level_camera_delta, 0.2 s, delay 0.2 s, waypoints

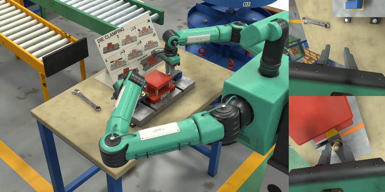R 127 1134 1646, 0 100 0, -51 0 86, 29. L -138 1090 1354, -44 82 37, 44 56 -71, 34. Base. Camera 1245, 0 62 79, 100 1 0

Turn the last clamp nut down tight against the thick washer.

R500500500500398500500 L499501500499500500500 B500500500
